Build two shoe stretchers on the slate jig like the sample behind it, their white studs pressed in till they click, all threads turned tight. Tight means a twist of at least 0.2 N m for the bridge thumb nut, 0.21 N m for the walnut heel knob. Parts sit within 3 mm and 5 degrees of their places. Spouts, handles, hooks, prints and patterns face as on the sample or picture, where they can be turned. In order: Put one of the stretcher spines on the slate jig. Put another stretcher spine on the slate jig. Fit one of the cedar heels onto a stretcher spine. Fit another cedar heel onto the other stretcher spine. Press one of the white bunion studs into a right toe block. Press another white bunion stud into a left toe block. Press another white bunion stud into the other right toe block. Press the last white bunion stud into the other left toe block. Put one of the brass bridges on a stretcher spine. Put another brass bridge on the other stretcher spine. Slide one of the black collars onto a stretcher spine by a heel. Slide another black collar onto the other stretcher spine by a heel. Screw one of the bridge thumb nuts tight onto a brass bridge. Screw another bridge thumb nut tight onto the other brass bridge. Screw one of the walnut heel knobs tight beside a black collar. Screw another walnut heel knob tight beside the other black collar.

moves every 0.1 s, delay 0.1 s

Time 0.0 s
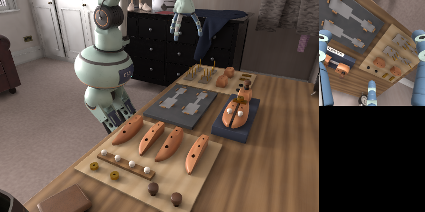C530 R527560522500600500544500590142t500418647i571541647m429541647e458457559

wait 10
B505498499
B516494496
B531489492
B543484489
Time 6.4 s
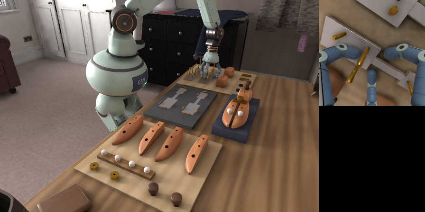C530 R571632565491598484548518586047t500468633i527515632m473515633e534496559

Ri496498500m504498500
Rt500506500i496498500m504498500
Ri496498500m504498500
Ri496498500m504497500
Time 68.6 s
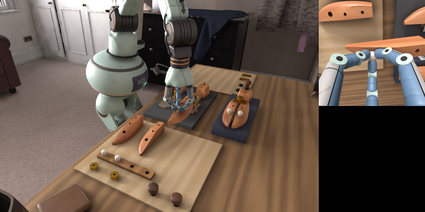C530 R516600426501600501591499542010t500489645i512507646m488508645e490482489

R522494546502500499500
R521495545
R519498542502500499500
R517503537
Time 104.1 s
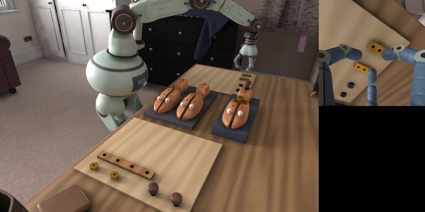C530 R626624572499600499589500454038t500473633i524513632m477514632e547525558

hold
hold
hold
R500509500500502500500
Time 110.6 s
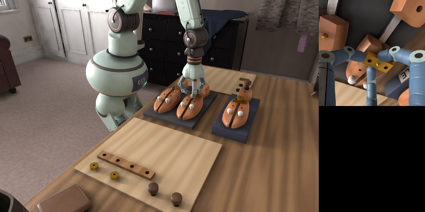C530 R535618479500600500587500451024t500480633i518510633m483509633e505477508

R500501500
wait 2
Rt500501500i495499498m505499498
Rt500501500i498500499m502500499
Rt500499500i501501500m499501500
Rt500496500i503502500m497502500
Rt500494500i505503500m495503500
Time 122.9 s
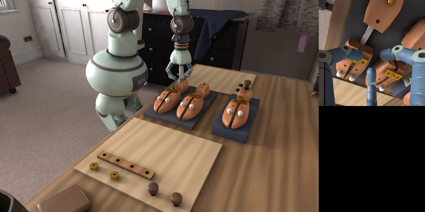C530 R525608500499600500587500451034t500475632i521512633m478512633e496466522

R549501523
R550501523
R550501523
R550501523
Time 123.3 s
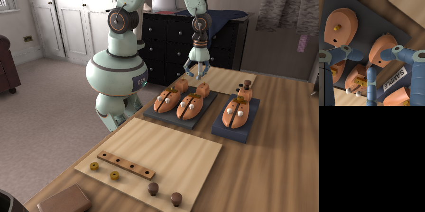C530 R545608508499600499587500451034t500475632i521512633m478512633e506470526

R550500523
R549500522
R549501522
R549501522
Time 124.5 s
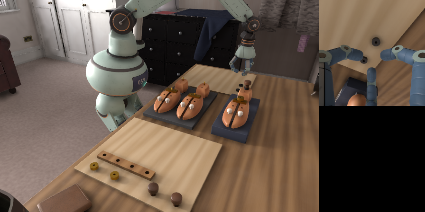C530 R609617536499600500587501451034t500475632i521512633m478512633e539502539

R500515500
R499507499
hold
hold
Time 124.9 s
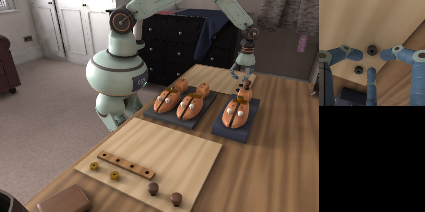C530 R610625536500600500587500451034t500475632i521512633m478512633e541508539

hold
R500509500
R500518500
R500520500
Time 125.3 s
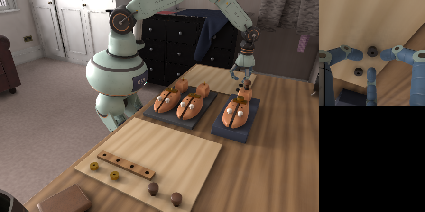C530 R610627536500600500587500451034t500475632i521512633m478512633e542509539

R500517500
R500510500
hold
R500500500
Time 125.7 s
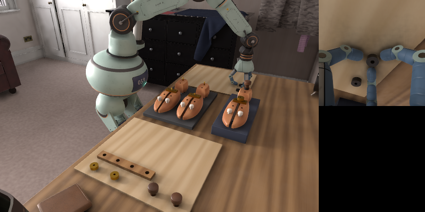C530 R610633536500600500587500451034t500475632i521512633m478512633e544513539

hold
Rt500505500i495497500m505498500
hold
Rt500504500i495497500m505498500
Rt500503500i495497500m505497500
Rt500503500i495497500m505497500
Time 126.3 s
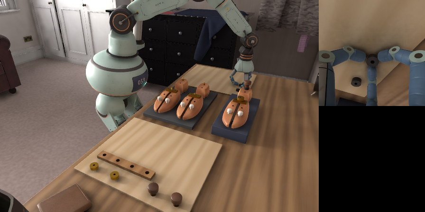C530 R610633536500600500587500451026t500479632i518510633m482511633e544513538

Rt500503500i495497500m505497500
Rt500501500i499500499m500500499
Rt500501498i496499497m503498497
R500499500t500502498i494497496m506497496
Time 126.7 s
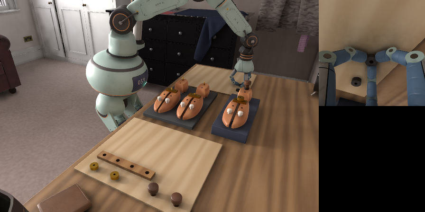C530 R610633536500600500587500451018t500482633i514507634m485508634e544513539

R499491500i495497497m506497497
R496481498
R484476491
R472477484
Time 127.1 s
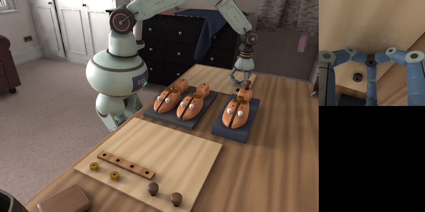C530 R609629536500600500587500451017t500482632i514507633m486508632e542510538

R463480479
R458483477
R456485476
R456486475
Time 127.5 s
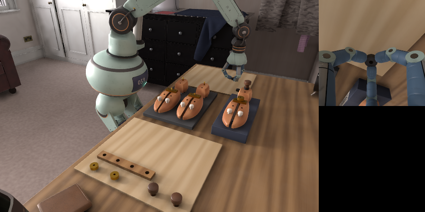C530 R594620528501600500587499451017t500482632i514507633m486508632e533494534

R457486475
R457486476
R457486476
R456486476
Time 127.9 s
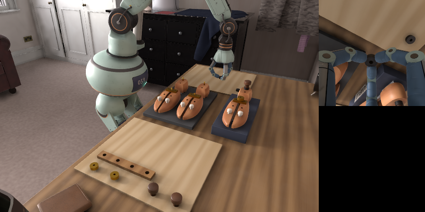C530 R575614517501600500587499451017t500482632i514507633m486508632e521482528

R460487478
R464490480
R477501487
R489509494
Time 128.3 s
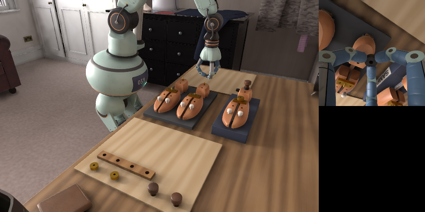C530 R556608508501600500587499451017t500482632i514507633m486508632e510473525

R497508498
R500503499
hold
hold
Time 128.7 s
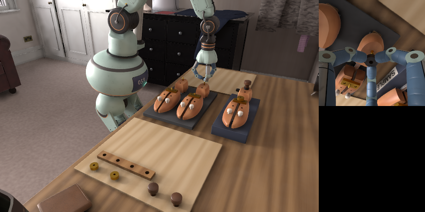C530 R554611506500600500587500451017t500482632i514507633m486508632e510474524

R501502500
R502505500
R502505500
R501505500
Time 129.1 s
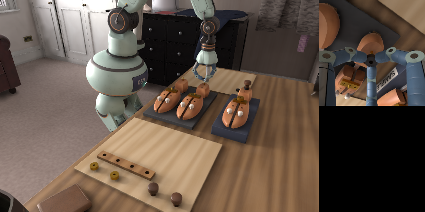C530 R554611506500600500587500451017t500482632i514507633m486508632e511475523

R500505500
R500505499
R500507499
R500509500
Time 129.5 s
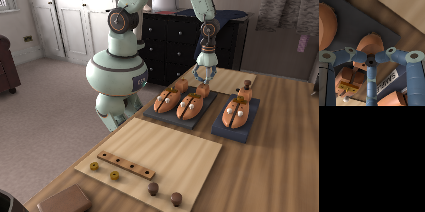C530 R554614506500600500587500451017t500482632i514507633m486508632e512476523

R500509500
R500506500
R500503500
hold
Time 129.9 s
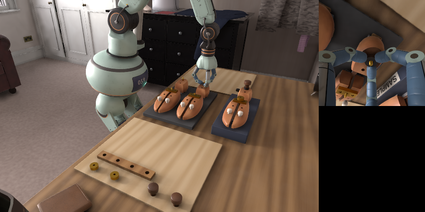C530 R554617506500600500587500451017t500482632i514507633m486508632e515478522

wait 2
Ri497499499m502499499
Rt500500499i499500500m501500500
Rt500498500i502501500m498501500
Rt500495500i504502500m496502500
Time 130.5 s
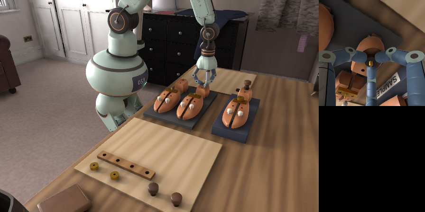C530 R554618506500600500587500451018t500482632i514507633m485508633e515478522

Rt500492501i508505500m493504500
Rt500495501i507505500m494504500
Rt500498500
Ri502502500
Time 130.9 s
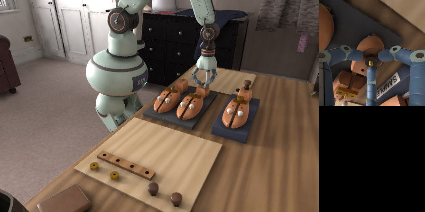C530 R554618506500600500587500451032t500474633i520511633m480511633e515478522

Rt500501500
hold
R500495500
R500487500
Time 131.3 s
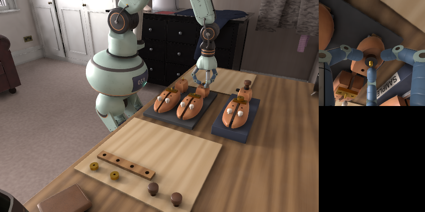C530 R554618506500600500587500451035t500475633i522513633m478512633e515478522

R507481503
R519479507
R531487510
R539504513
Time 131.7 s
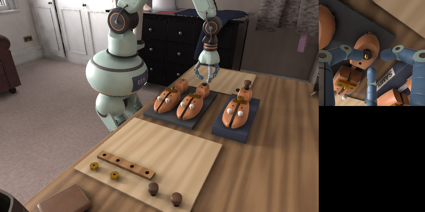C530 R558610507500600500587500451035t500475633i522513633m478513633e512475524

R544515515
R545518515
R544517515
R544517515500499499500
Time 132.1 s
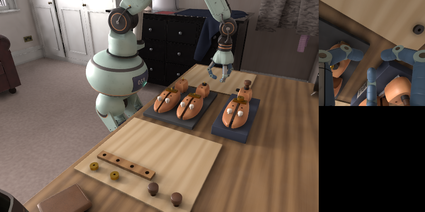C530 R576615513499600500587501451035t500475633i522513633m478513633e523484526

R542516514
R539515513
R531513511
R522509508
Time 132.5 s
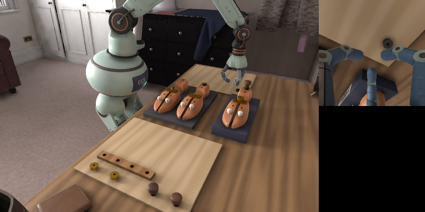C530 R595622519499600500588500452035t500475633i522513633m478513633e534497529

R512505504
R505502501
hold
hold
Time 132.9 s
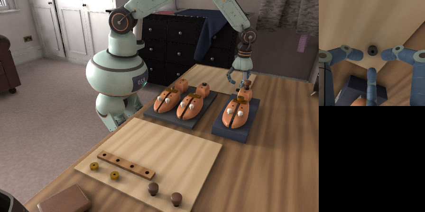C530 R601625521500600500588500452035t500475633i522513633m478513633e538503531

hold
R500509500
R500518500
R500520499
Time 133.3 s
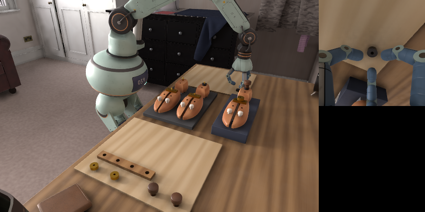C530 R601627521500600500588500452035t500475633i522513633m478513633e538504530

R500518499
R500510500
hold
hold
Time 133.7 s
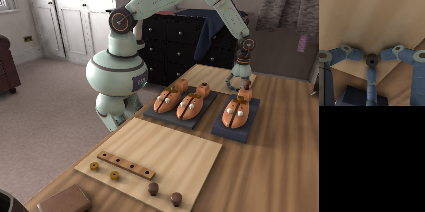C530 R602633521500600500588500452035t500475633i522513633m478513633e540508530

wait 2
Rt500505500i496497500m504498500
hold
Rt500504500i495497500m505497500
Rt500503500i495498500m504497500
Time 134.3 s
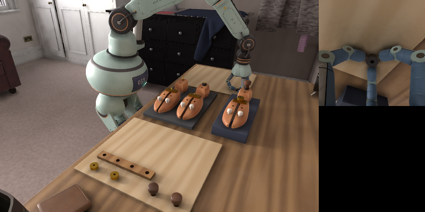C530 R601633521500600500588500452027t500480633i519510633m481511633e540508530

Rt500503500i495498500m504497500
Rt500503500i495498500m505497500
Rt500504500i495497500m505498500
Rt500500499i498499498m502499498
R500501500t500502498i496497496m505498496
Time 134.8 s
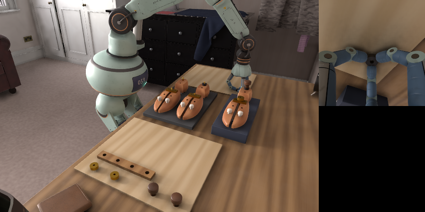C530 R601633521500600500588500452018t500483633i514508634m485508634e540508530

Rt500502497
R499495500i496498497m504498497
R498485500
R489477500t500502499
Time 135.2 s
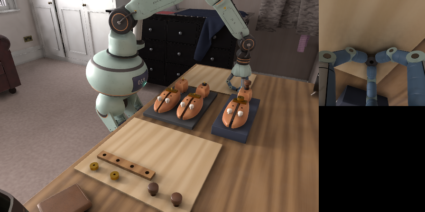C530 R601633521500600500588500452017t500482632i514508632m486508632e540508530

R473475499
R460476498
R453479498
R451482499500501501500
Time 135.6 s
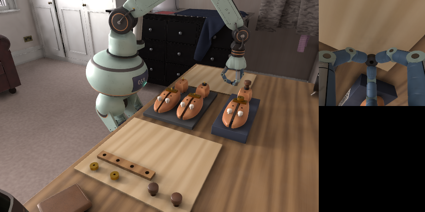C530 R591622521501600500588499452017t500482632i514508632m486508632e532494530

R450482499
R450482498
R450483498
R450483498
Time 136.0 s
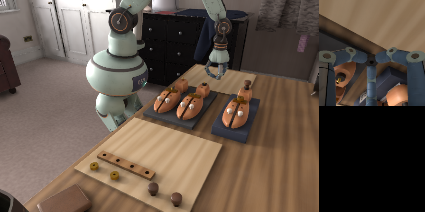C530 R569614520501600500587499451017t500482632i514508632m486508632e519479530

R450482498
R451482499
R450482499
R455491498
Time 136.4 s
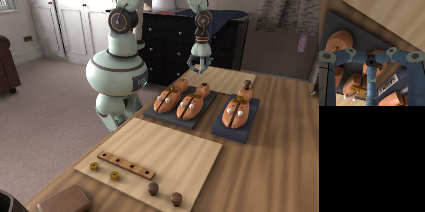C530 R546606520501600500587499451017t500482632i514508632m486508632e503467531

R462506498
R474516499
R489519499
R498514500
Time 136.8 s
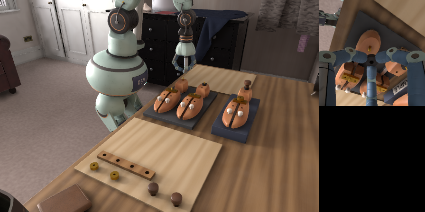C530 R530607520500600500587500451017t500482632i514508632m486508632e496464531

R500507500
hold
hold
hold
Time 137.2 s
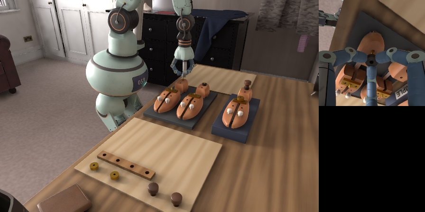C530 R529610520500600500587500451017t500482632i514508632m486508632e500466529

R501502500
R502504500
R501505500
R500505500
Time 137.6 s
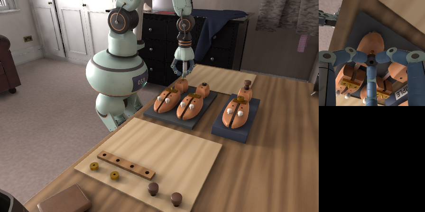C530 R529611520500600500587500451017t500482632i514508632m486508632e501466529

R500505500
R500505500
R500507500
R500509500m503497498
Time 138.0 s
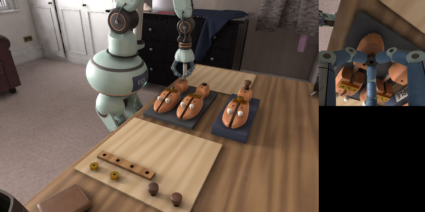C530 R529613520500600500587500451017t500482632i514508632m486508632e503468528

R500508500
R500506500
R500504500
hold
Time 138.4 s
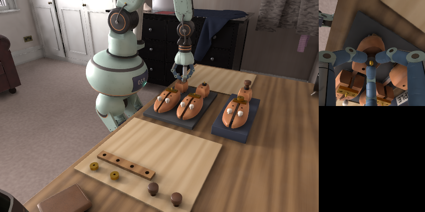C530 R529617520500600500587500451017t500482632i514508632m485507632e506470527

hold
hold
Rt500501499i498499499m502499499
Rt500500499i499500500m501500500
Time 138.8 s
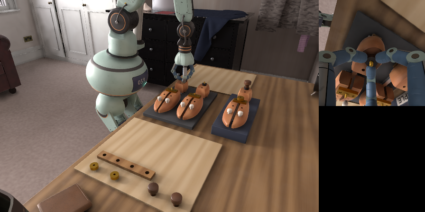C530 R530617520500600500587500451017t500482632i514508632m485507632e507470527

Rt500498500i502501500m498501500
Rt500496500i504502500m496502500
Rt500494501i506504500m494504500
Rt500496500
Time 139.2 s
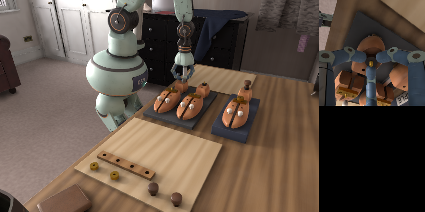C530 R530617520500600500587500451022t500480632i516509632m483508632e506470527

Rt500498500m498503500
hold
R500494500
R500484500
